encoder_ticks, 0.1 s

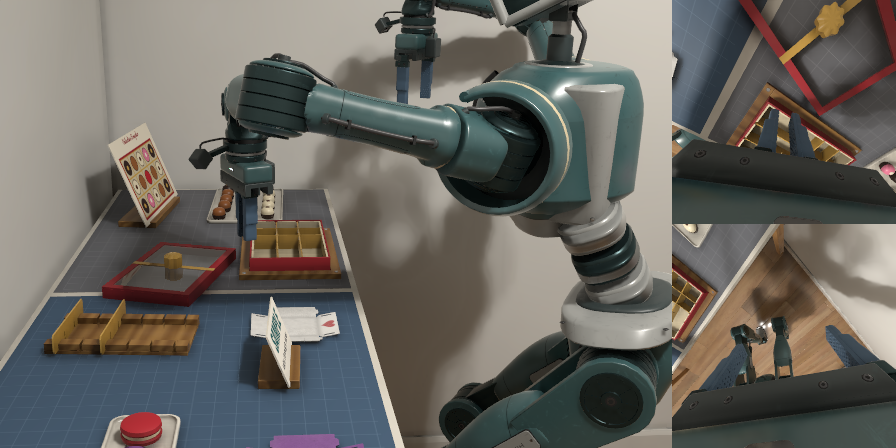R joints 141 53 -111 114 -54 98 -122, 352 -222 249, 0 0 -100, 0 -100 0, 110. L joints 112 46 -114 103 -77 79 -72, 459 218 70, 0 0 -100, 83 -56 0, 16. Torso joints 257. Base. Camera -235 1248 467, 44 -85 -30, -89 -46 2
3653,2650,789,3348,1428,3160,662,110,3319,2577,754,3222,1173,2951,1232,16,257,0,0,2048

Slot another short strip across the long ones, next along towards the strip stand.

3653,2650,789,3349,1427,3159,662,110,3339,2638,723,3213,1168,2954,1262,16,258,0,0,2048
